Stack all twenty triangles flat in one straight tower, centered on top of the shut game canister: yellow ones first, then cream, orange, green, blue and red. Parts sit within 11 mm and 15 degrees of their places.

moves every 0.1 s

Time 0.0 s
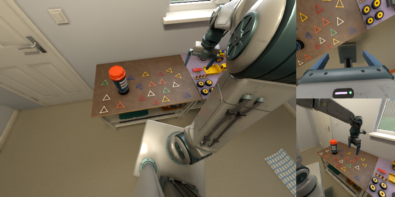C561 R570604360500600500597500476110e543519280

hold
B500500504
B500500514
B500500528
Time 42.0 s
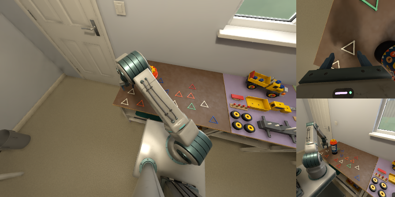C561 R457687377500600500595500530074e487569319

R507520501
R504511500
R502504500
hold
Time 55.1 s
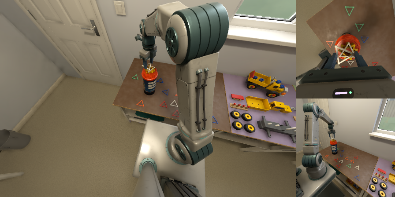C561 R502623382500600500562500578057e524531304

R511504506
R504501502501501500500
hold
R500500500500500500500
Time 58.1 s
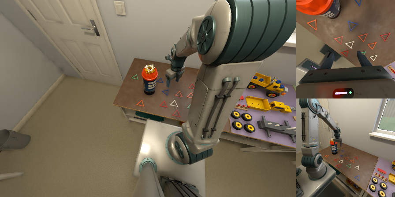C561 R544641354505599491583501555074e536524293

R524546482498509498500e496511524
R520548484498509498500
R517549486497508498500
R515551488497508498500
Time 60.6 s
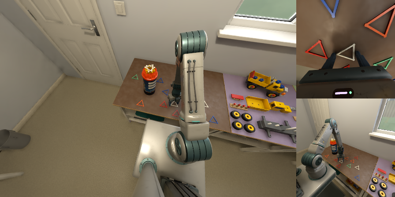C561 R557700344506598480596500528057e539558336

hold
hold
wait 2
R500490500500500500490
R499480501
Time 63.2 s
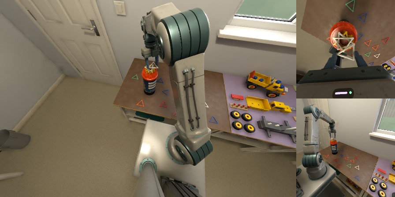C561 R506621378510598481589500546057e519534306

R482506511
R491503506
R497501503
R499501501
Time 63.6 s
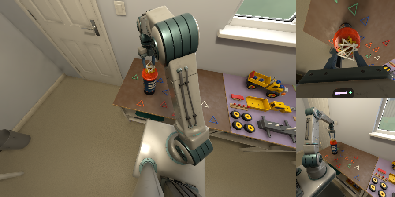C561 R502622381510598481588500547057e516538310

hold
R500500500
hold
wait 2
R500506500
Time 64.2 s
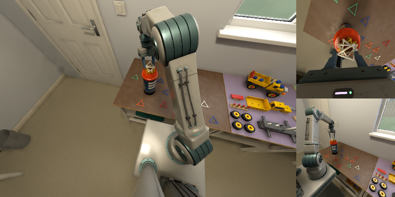C561 R502622381510598481588500547057e516538310

R500512500
R500511500
R500507500500500500517
hold
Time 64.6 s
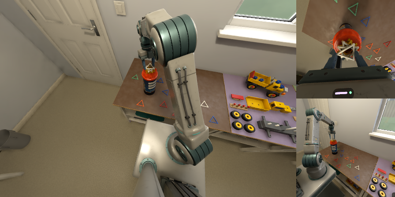C561 R502626381510598481588500547061e516539311

hold
hold
hold
hold
R500492500
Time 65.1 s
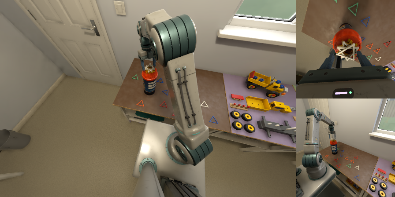C561 R502626381510598481588500547074e516539311

R503485499
R516483495501500501500
R532487490502501501500
R545494486502502501500
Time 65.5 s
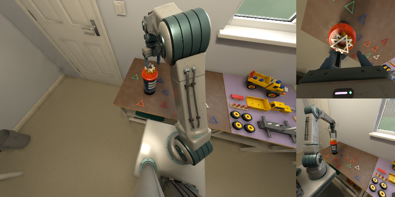C561 R511620378509598483589500546074e520535307

R552501484502502501500
R554508484502502501500
R553512484502502501500
R551516484501503501500e515493491
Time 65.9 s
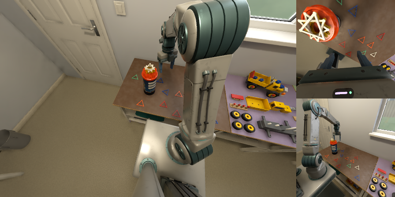C561 R533624371507599486590500543074e529528301

R551520484501503501500
R550523485502502500500
R549525485502502500500
R548526485502502501500
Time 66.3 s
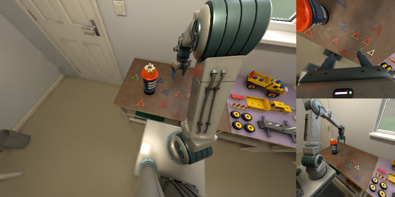C561 R554634365505599488592500540074e536527300

R547528486502502501500
R547529486502502500500
R546530486502502500500
R545531486503503501500
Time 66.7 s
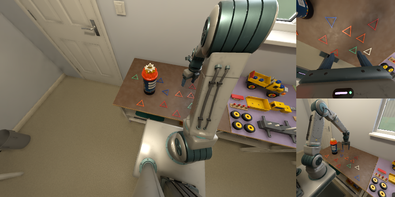C561 R572645360504599490593500537074e543529304

R545533486
R544534487502502500500
R542535487502502500500e526515520
R542535487503502501500e529517519
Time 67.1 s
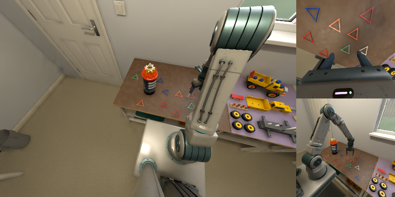C561 R592662353502600494594500534074e554534312

R542536487503502501500e534519518
R541537488502503500500e539522515
R540538489502503500500e542524513
R539540488503502501500e544526510
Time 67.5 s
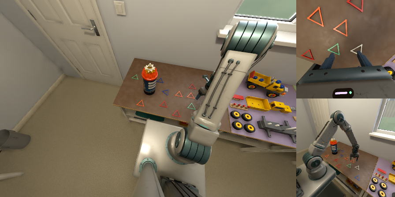C561 R610678348501600497595500530074e570544319

R537539489503502501500e543528508
R530534491502502500500e537525504
R522526494e528520502
R513517496501501500500e518513500
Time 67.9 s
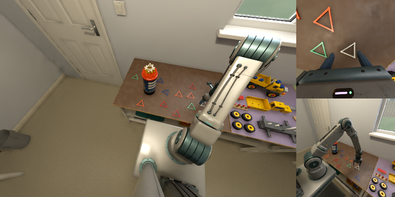C561 R621690345500600499596500529074e586554321

R508509498e510507500
R503504499e504503500
Re501500500
R500500500
hold
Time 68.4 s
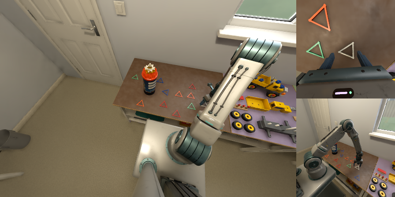C561 R623693344500600500596500528074e589556321

hold
R501511500
R501521499
R501520499
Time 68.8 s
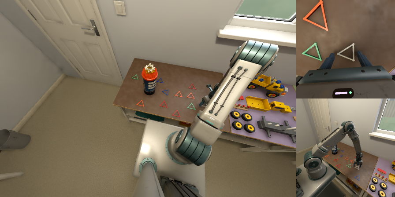C561 R623697344500600500596500528074e591560322

R500511500
R500504500
hold
R500500500
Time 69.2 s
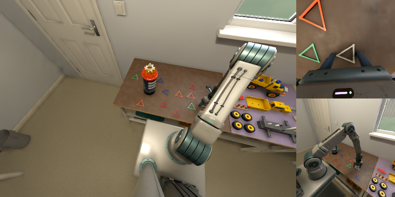C561 R623700344500600500596500528074e592562323

R499500500500500500477
hold
R500500500
hold
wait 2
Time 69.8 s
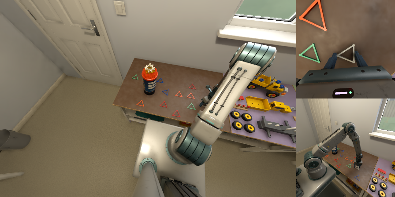C561 R623700344500600500596500528057e592562323

R500490500500500500490
R498480500
R489471503500498500500
R479468506500495500500
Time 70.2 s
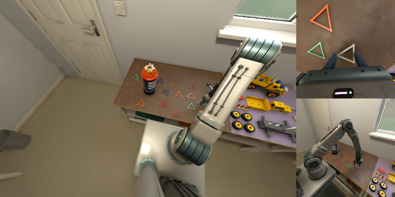C561 R620691345500600500595500530057e588556321

R471462509500492500500
R466459510500491500500e461468490
R462458511500491500500
R460459512500491500500
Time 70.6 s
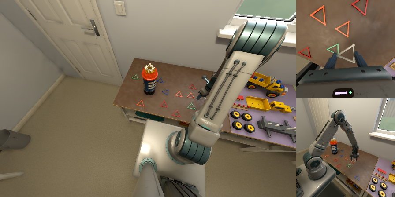C561 R608676349500600500591500540057e573543317

R460460512500491500500
R460462512499491500500
R458463513499490501500
R457464513500490501500
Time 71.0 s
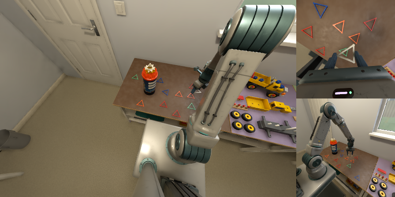C561 R588658355500600500584500554057e558532308

R457464513500491500500
R457465513500491500500
R456467514500491500500
R455468514500491500500
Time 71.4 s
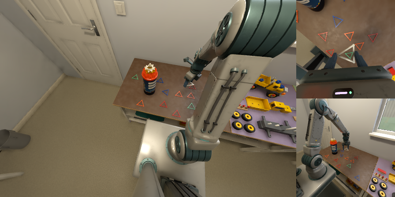C561 R569643360501600500576499565057e549526299

R453469515500491501500
R453470515500491501500
R453472515500490500500
R452473515500490500500
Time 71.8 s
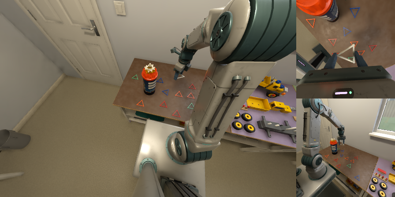C561 R549630367500600500566499575057e543523293

R450475515500491500500
R449477516500491500500e484502502
R448480516500491501500
R447484516500491501500
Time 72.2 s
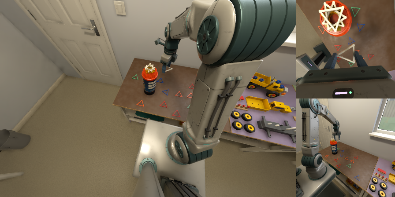C561 R527621373500600500555500583057e537524293

R447490516500491500500
R448495516500490500500
R455502514500492500500
R466506511500494501500
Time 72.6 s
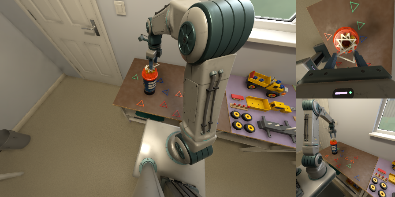C561 R507620379500600500545500590057e530528300

R480506506500496501500
R490504503
R496502501
hold
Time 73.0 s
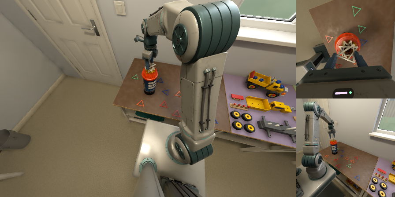C561 R502621380500600500542500591057e528530303

hold
hold
R500500500
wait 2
R500506501
R500512501
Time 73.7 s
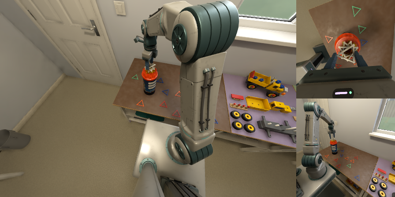C561 R502622381500600500542500591057e527530303

R500512500
R501507499500500500517
R501503500
hold
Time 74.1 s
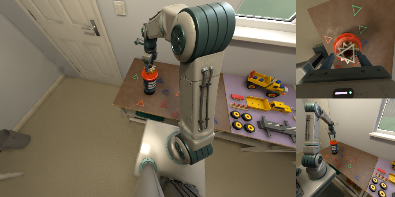C561 R502626381500600500542500591074e527531304

hold
hold
hold
R500492499
R498485497
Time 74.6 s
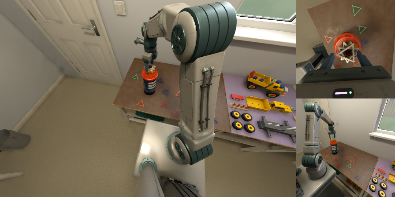C561 R502624380500600500542500591074e527530304

R492484485500499499500
R484488470499498498500
R476494458499497497500
R473500453499497497500
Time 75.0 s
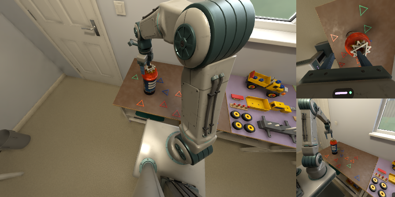C561 R495620367503600499539500592074e527526296

R474512454499497497500
R476524457498497497500
R479536463498497497500e484502496
R483544470498497497500
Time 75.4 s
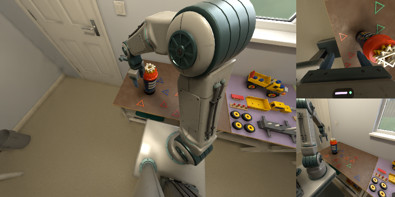C561 R485631350507600497535500593074e523525290

R488550478499497497500
R493553485499497497500
R496555490499496497500
R497556494499496497500
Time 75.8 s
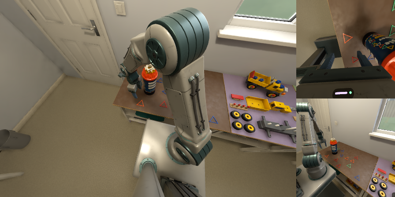C561 R482654344512599496530500595074e513531297

R500557499499497497500
R502557502499497497500
R504556505499497497500
R505554508499497497500
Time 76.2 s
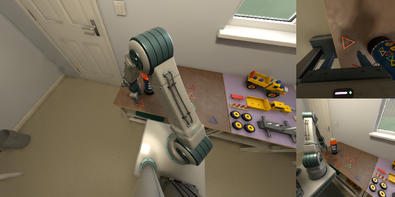C561 R483676345517598495527500596074e502544309

R506545509500497497500
R506534508500498498500
R504520505
R503511503
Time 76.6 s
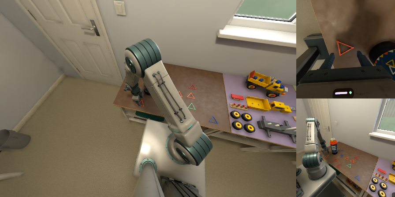C561 R485692348520598495524500597074e496556317

R501505502
hold
hold
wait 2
R501511499e493508501
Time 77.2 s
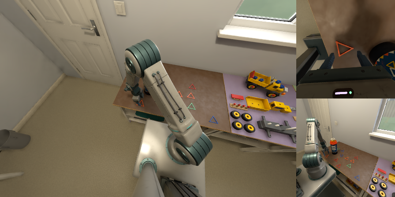C561 R485692348520598495524500597074e496557318

R501521499
R500520499
R500511500
R501504500
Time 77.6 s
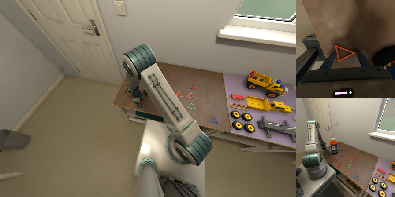C561 R485699348520598495524500597074e493562319

hold
hold
R500500500500500500477
hold
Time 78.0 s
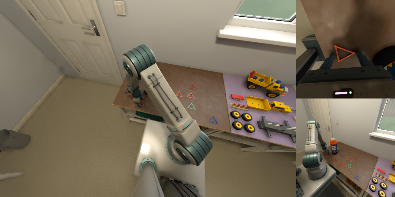C561 R485700348520598495524500597072e493562320

hold
hold
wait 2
R501490500500500500490
R500479499
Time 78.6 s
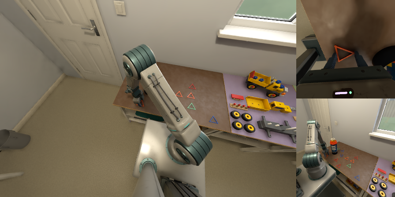C561 R485699348520598495524500597057e493561319

R499468497500503500500
R497462495500505500500
R497454494500507500500
R497447494500508500500
